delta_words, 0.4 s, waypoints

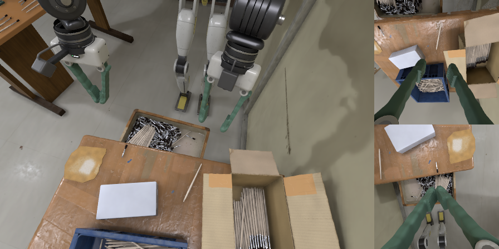R -223 432 305, -4 98 -17, -98 0 20, 0. L 79 431 238, -17 93 -34, 89 0 -45, 44. Camera 739, 2 89 46, 100 -2 0

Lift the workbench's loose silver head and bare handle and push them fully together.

R right 1 down 110 away 2 tipaway 1 L right 1 down 110 away 3 tipaway 1
